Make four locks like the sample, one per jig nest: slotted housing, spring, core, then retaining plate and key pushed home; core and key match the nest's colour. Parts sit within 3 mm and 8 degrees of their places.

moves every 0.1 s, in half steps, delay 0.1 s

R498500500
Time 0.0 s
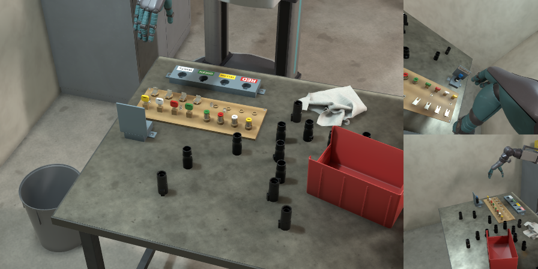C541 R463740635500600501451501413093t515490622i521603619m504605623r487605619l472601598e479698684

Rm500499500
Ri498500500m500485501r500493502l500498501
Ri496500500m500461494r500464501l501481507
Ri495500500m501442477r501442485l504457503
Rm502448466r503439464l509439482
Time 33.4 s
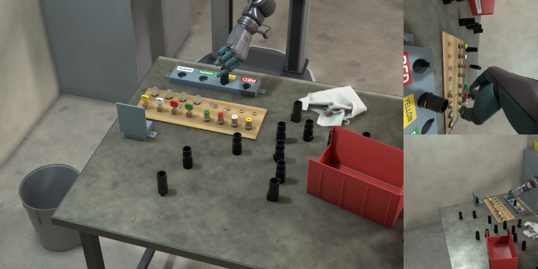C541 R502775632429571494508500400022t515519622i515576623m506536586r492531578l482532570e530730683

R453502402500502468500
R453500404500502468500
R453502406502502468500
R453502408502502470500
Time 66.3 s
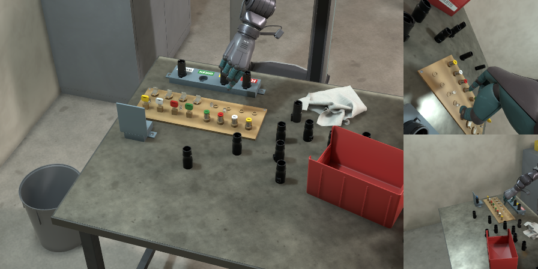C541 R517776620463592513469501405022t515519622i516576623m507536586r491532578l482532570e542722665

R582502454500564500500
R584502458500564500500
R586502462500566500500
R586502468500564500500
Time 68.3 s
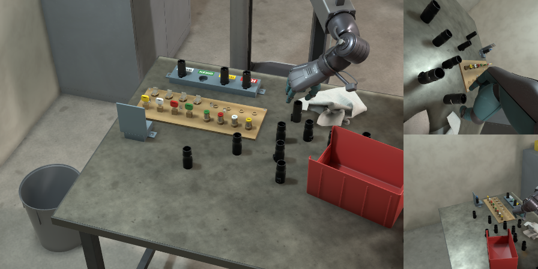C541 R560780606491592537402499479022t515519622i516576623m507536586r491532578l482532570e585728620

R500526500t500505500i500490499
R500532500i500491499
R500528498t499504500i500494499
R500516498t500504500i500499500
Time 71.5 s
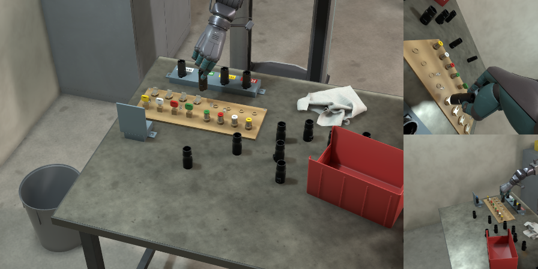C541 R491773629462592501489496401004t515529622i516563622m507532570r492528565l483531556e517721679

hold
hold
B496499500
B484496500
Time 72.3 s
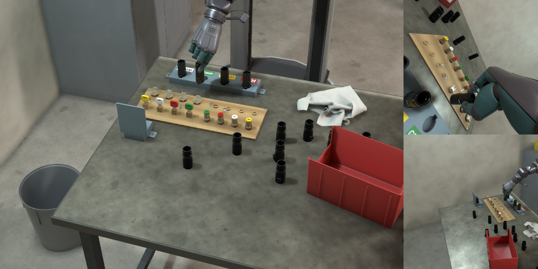C541 R491773644462592500490496401004t515529622i516563622m507532570r492528565l483531556e518721697

Rt503520493i501485496 B470493500
B486497500
hold
hold
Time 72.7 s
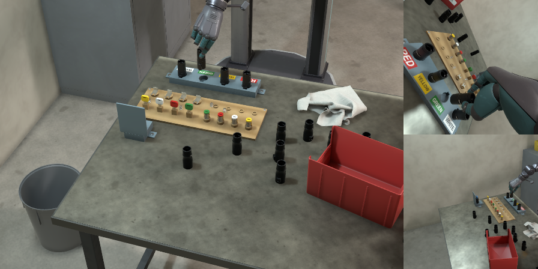C541 R492773654462592500490496401004t516529622i516563622m507532570r492528565l483531556e518721704

hold
hold
R504516500500502500500
R508532498500504502500
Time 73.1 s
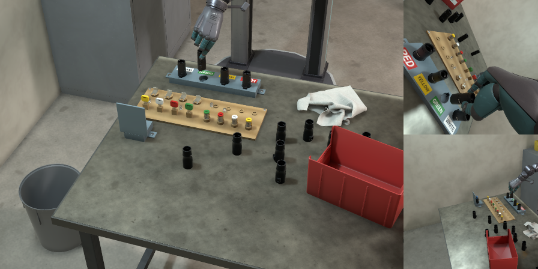C541 R492773654462592500490496401004t516529622i516563622m507532570r492528565l483531556e519722705

R508534500500504502500
R508528500500504500500
R506518500
hold
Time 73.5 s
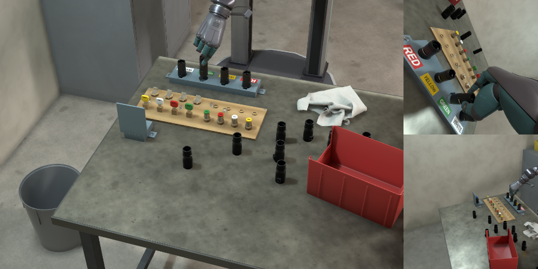C541 R494780654461592502487496401004t516529622i516563622m507532570r492528565l483531556e521727704

hold
hold
R496502498
R494504496
R494506494
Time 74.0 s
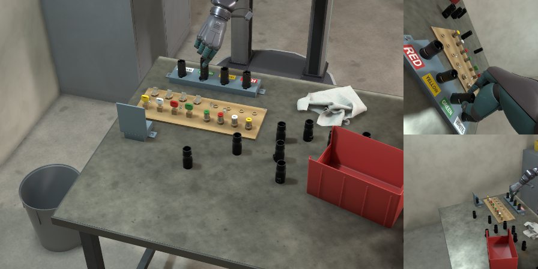C541 R494781654461592502487496401004t516529622i516563622m507532570r492528565l483531556e521727704

R494506496
R496504498500500502500
R496504498
R496506498
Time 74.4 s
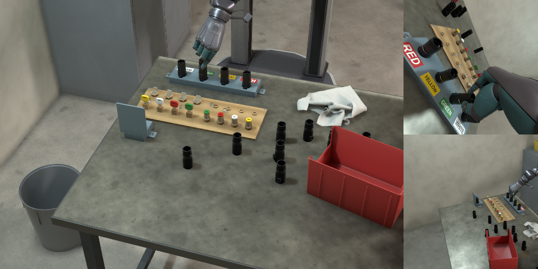C541 R493782653460592502487496401004t516529622i516563622m507532570r492528565l483531556e520728703

R498510498
R500512498
R498500500
hold
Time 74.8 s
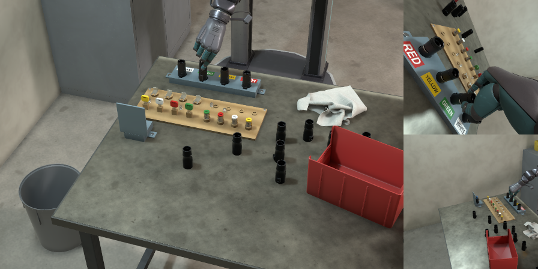C541 R493782654460592501487496401004t516529622i516563622m507532570r492528565l483531556e520729703

hold
hold
R500500500
hold
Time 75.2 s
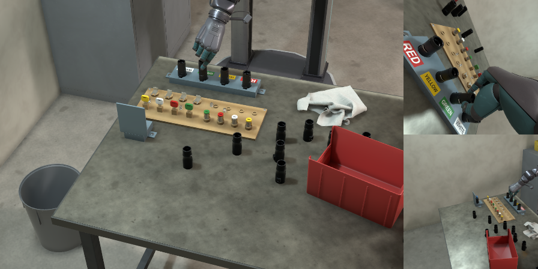C541 R493782654460592502487496401004t516529622i516563622m507532570r492528565l483531556e520729703

hold
R500490500
R500478500
R498474500
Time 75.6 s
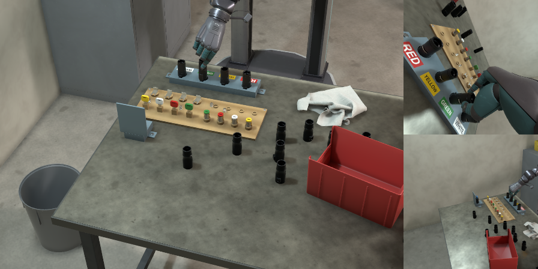C541 R493780654460592502487496401004t516529622i516563622m507532570r492528565l483531556e520727704

R498474500
R498482500
hold
hold
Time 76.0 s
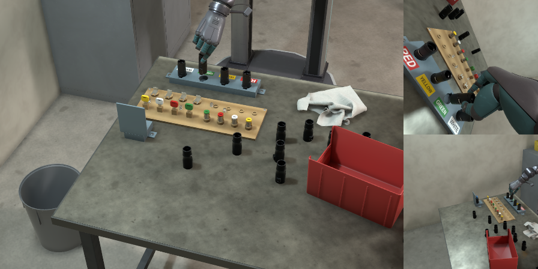C541 R493776654460592502487496401004t516529622i516563622m507532570r492528565l483531556e520724704

R504518500502498498500
R508530500502496498500
R504524500
R500508500500498500500
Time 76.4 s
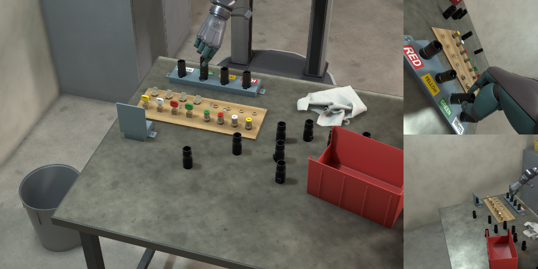C541 R494781654461592502488497401004t516529622i516563622m507532570r492528565l483531556e521727704

hold
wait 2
R498502498t501520493
R496504496
R494506496
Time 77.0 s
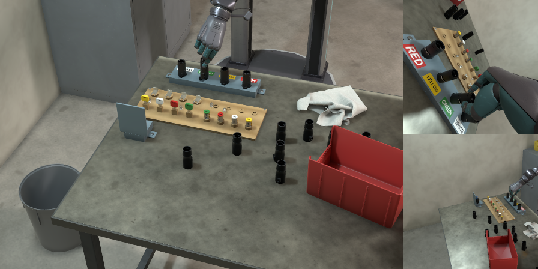C541 R494781654461592501489497401004t516529622i516563622m507532570r492528565l483531556e520727704

R494506496
R496506496
R496506498
R498508500
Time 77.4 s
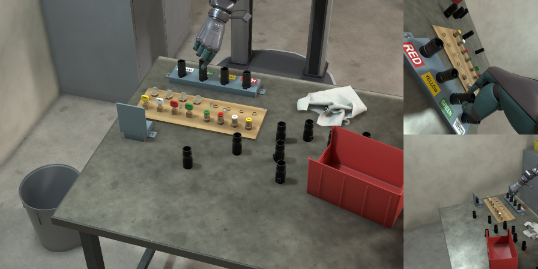C541 R493782653461592501489497401004t515529622i516563622m507532570r492528565l483531556e519728703

R498510500
R498510498502500500500
R498510496504500498500
R500508496504500498500
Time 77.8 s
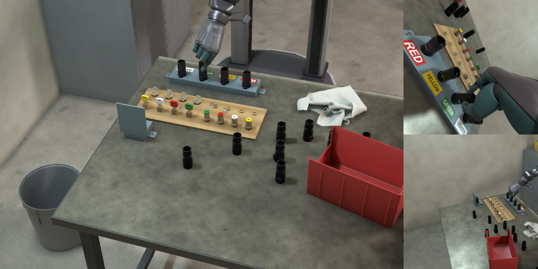C541 R493784653461592502489498401004t515529622i516563622m507532570r492528565l483531556e519730702

R498508496504500498500
R498508496504500498500
R498508496504500500500
hold
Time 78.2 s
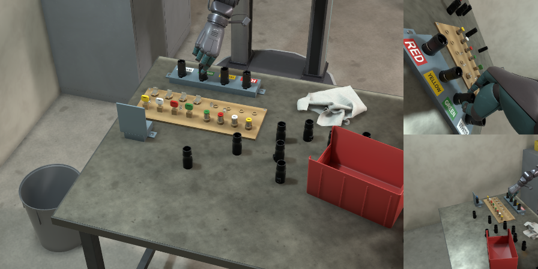C541 R493786652462593505489501401004t515529622i516563622m507532570r492528565l483531556e519731700

R498504498
hold
hold
R498500498
hold
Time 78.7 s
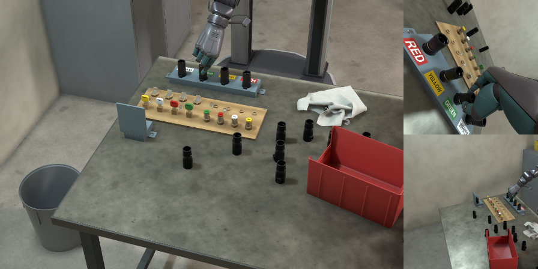C541 R493786652462592506489501401004t515529622i516563622m507532570r492528565l483531556e519730700

hold
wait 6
Rt501510497i501492498r500500499
Rt500499500i500499500r500500501l501500500
Ri500501500r499500500l500500499
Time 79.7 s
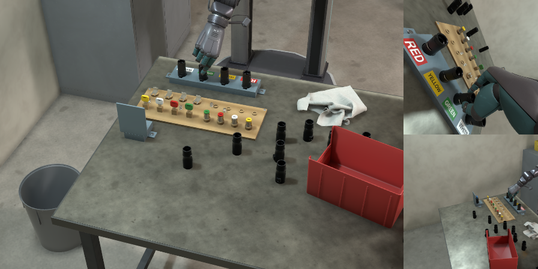C541 R493786652462592506489501401005t515528622i515564622m507533570r492528565l483531556e519730700

Rr500500499l499500500
Rt500500499r500500499l500500501
Rt500499500i500501500l500500501
Rt500496500i499505501m500500501r500500501
Rt500492500i499509500m500502505r499501505l500499505
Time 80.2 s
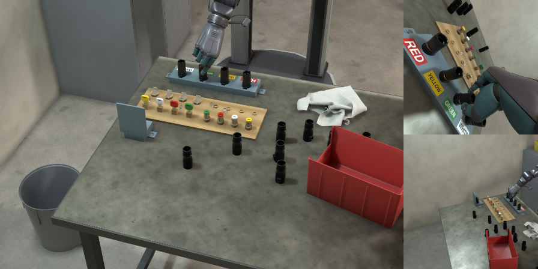C541 R493786652462592506489501401009t515525622i515566623m507533570r492528565l483531556e519730700

Rt500492499i500510500m500502508r499501506l500501507
Rt500495500m499502512l500501510
Rt500499500m500501507r500501503l500501508
Rm500501504r500501503l500501505
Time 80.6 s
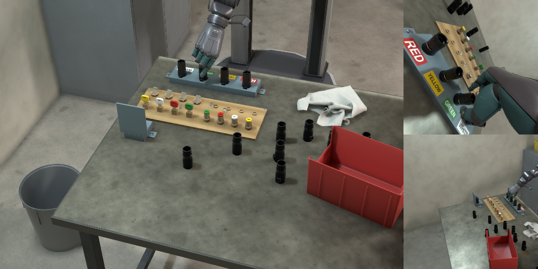C541 R493786652462592506489501401022t515518622i515576623m506535581r492530573l482531565e519731700

Rm500501503r500501503l500501504
Rr500501503
Rm500501503r500501503
Rm500501503l500501502
Rl500501502
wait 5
R498492500
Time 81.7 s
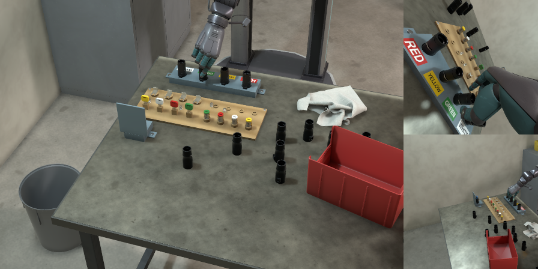C541 R493786652462592506489501401022t515519622i515576623m507536586r492532578l482533570e519731700

R498480502
R498472502
R500470500
R500478500
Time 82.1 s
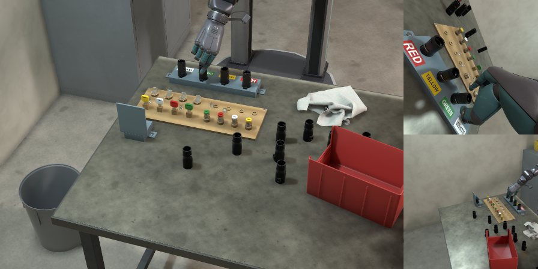C541 R493781653462592506489501401022t515519622i515576623m507536586r492532578l482533570e519726701

hold
R498498500
R498500498
hold
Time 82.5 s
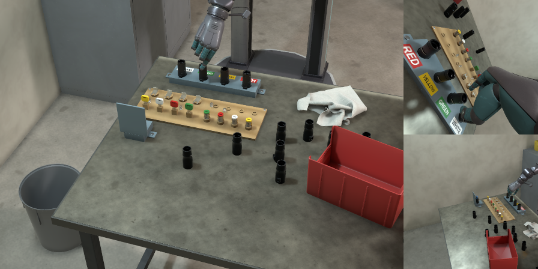C541 R493779653462592506489501401022t515519622i515576623m507536586r492532578l482533570e519725701

hold
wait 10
R482488491500488500500t500502500i500490499
R463478480500474500500t500506500
R440490469500460500500t500509500
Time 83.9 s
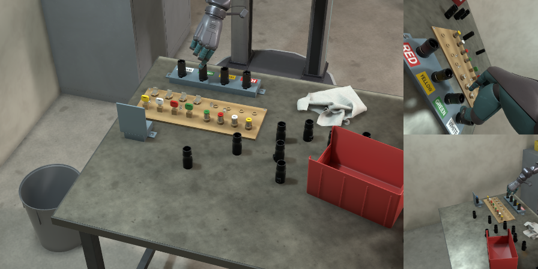C541 R489777651462592502498502400017t515521622i515569623m507536586r492532578l482533570e514723700

R424510462500450502500t500504500
R416524458498444502500t500504500
R416530458498444502500t500503500
R416532460498444502500t500501499i500503500
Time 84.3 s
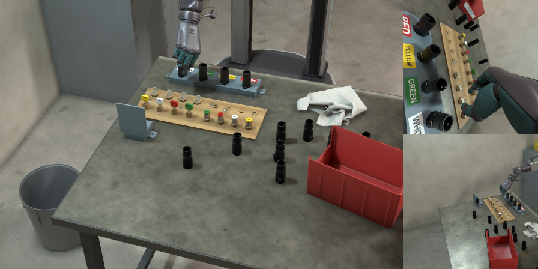C541 R473781641462592487536502407009t515527622i515566622m507536586r492532578l482533570e490727694

R416534460496444500500t501507498i501496500m500499499r500499498l501499499
R418536460496446500500t500501500i500502500m500500501r499500500l500500501
R424534462498450500500i499500500
R438530469498460500500t500502500i500498500m500500501l500500501
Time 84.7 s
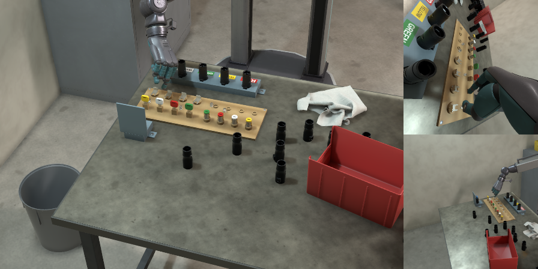C541 R457788632471591472570500429007t515530622i515567623m507536587r491531578l481532570e463734683

R455524478498472500500t501510497i501490498m500499496r501499496l501500498
R477512489500484500500t499500500i500501500m499500500r501500500l501500500
R492504496t500496501i500503500m500500501
Rt499494502i499505501m500501502r500500501
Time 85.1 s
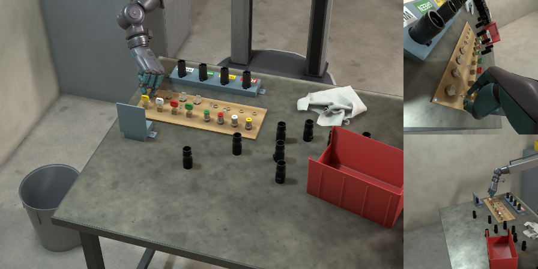C541 R451791629475591467579500439003t515532621i516565622m506536586r492531578l482532570e454738679

Rt500497501
hold
hold
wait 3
R502512498
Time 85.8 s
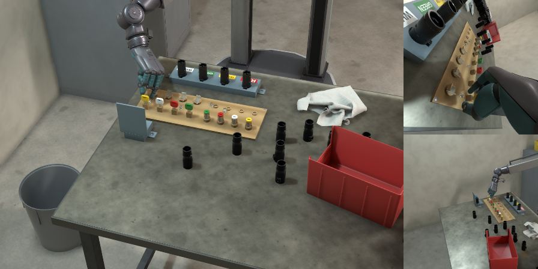C541 R451791629475591467579500439007t515529622i515566623m506536587r492531578l482532570e454738679

R504522498
R502522498
R500514500
R500510500
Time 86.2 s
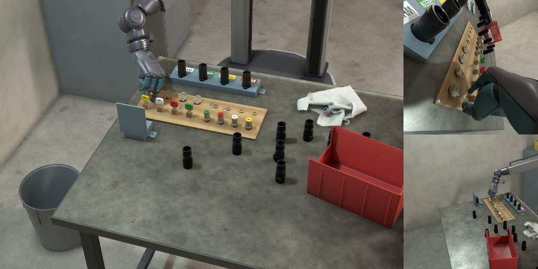C541 R451795629475591467579500439007t515529622i515566623m506536587r492531578l482532570e454741679

R500508500
hold
hold
hold
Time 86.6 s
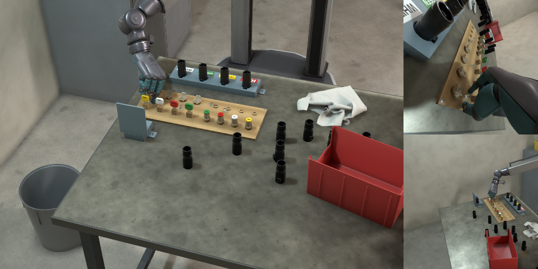C541 R451796629475591467579500439007t514529622i515566623m506536587r492531578l482532570e454742679

R500500498
R500498498t502500500
R498498498
Rt501500500
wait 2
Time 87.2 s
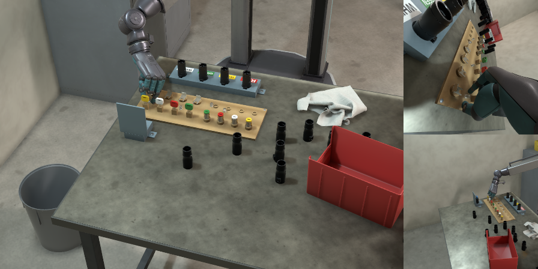C541 R451795629475591467579500439007t516529622i515566623m506536587r492531578l482532570e454742679

Rt499503500i500496499
Rt500505500i501495499
Ri500497500
Rt500504500i500502500
Rt500504500
Rt499504500i500499500
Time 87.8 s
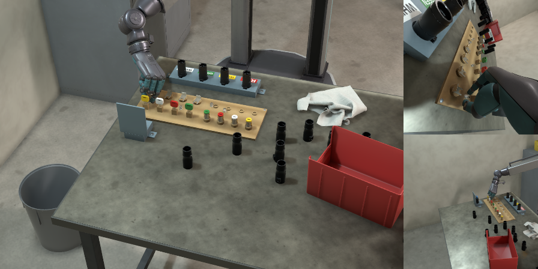C541 R451795629475591467579500439001t515534622i516564622m506537587r492531578l482532570e454742679

Rt500504500i501496499
Rt500504500i501495499
Rt500504500
Rt500502500i499505501
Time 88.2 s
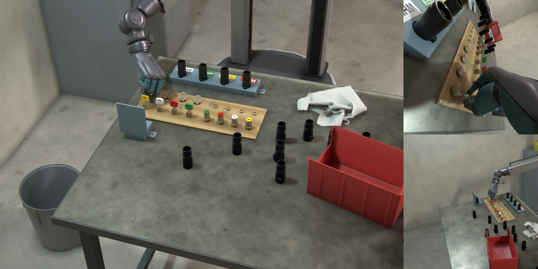C541 R451795629475591467579500439000t515538622i516560622m506537587r492531578l482532570e454742679

Rt500504498i499504501m500499499r500500499
Rt501506497i500499500m500498496r500499496l501499497
Rt500507497i500496499l501499496
Ri500496499m500498496r500499496
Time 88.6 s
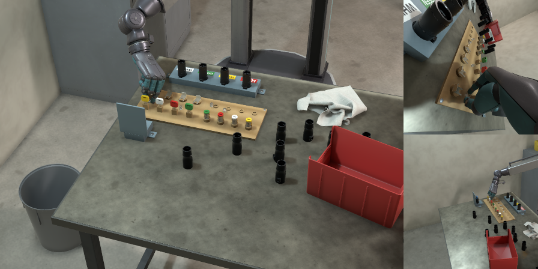C541 R451795629475591467579500439000t516541621i516563622m506536586r492531576l482532568e454742679

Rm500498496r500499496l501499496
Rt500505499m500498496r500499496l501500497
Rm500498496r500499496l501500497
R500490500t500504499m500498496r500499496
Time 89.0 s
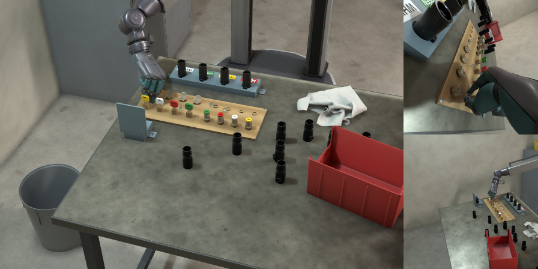C541 R451795629475591467579500439000t516542621i516562622m506535583r492530572l483531564e454742679

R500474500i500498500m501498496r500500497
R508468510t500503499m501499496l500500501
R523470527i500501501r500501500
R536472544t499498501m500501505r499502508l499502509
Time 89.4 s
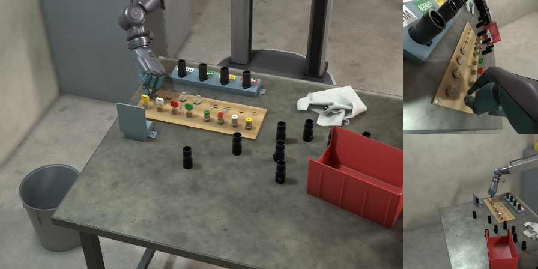C541 R453790630475591467579500439000t516543621i516561622m507535581r492529570l483531562e456736681

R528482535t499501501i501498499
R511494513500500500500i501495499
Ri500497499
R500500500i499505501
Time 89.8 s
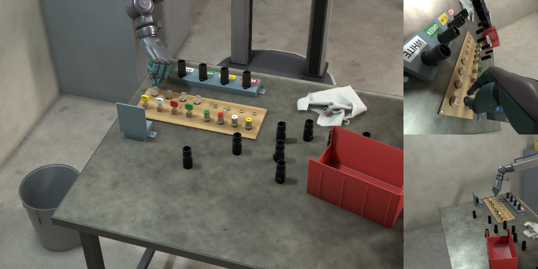C541 R457787636474591467579500439000t516541623i517558621m506536585r491531578l482532570e460734686

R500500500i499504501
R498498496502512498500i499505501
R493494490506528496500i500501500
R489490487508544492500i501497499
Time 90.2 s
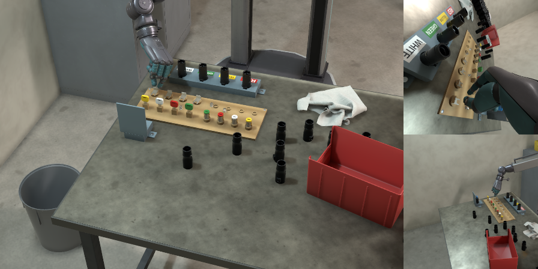C541 R457787636474592470575500434000t516541623i516563622m506536585r491532578l481532570e462733686

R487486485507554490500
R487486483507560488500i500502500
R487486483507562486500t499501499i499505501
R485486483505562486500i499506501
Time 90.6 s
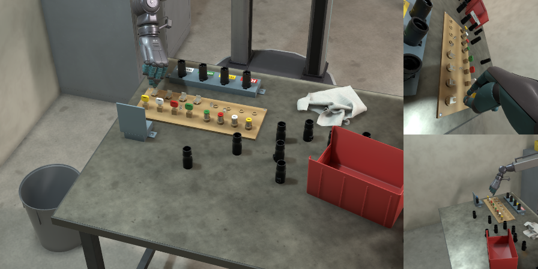C541 R454784633473595487543500410000t516541623i516561622m506536585r491532578l481532570e467730682

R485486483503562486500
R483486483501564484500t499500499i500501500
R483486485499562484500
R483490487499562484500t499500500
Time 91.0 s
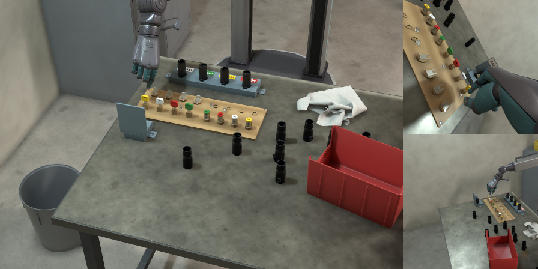C541 R451781630482598500497500400000t516540622i516566622m506536585r491532578l481532570e470726678

R483492487497562486500t499499500
R483496487495562486500i499501500
R483502487493562486500
R485506489493554488500t500503499i500503500l501500500
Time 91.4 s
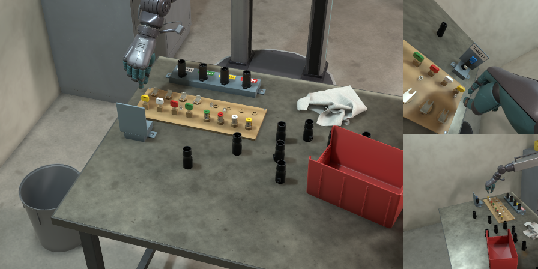C541 R448780628495600503453500412000t516539622i515566622m506536586r491532578l481532570e473725672

R490510493494540492500i500502501m500499498r500499497l501500498
R494508496496524496500m500499496r500499496l501499497
R496504498500510500500t499502499r500499496l501499497
Rt499503499i500498500m500499497r500499496
